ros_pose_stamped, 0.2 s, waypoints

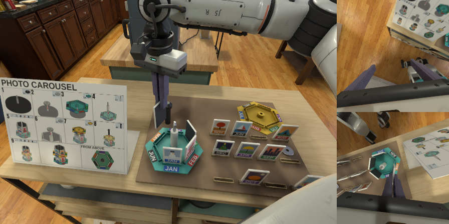R 496 -185 1020, -1 -1 -100, 85 53 -1, 5. L 403 363 1175, 0 0 -100, 0 -100 0, 128. Base. Head -26 44. Camera 144 -36 1350, 65 -32 -69, -44 -90 0
right_pose: {position: {x: 0.4958, y: -0.1847, z: 1.0197}, orientation: {x: -0.487, y: -0.874, z: 0.005, w: 0.001}}
right_gripper: {position: 0.0050}
left_pose: {position: {x: 0.4029, y: 0.3625, z: 1.1753}, orientation: {x: -1.000, y: 0.000, z: 0.000, w: 0.000}}
left_gripper: {position: 0.1280}
base: {forward: 0.0000, left: 0.0000, turn_left: 0.000}
head: {pan: -0.454, tilt: 0.767}

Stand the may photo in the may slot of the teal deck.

right_pose: {position: {x: 0.5027, y: -0.1817, z: 0.9455}, orientation: {x: -0.518, y: -0.856, z: 0.000, w: -0.002}}
right_gripper: {position: 0.0000}
left_pose: {position: {x: 0.4026, y: 0.3624, z: 1.1754}, orientation: {x: -1.000, y: 0.000, z: 0.000, w: 0.000}}
base: {forward: -0.0002, left: 0.0000, turn_left: 0.000}
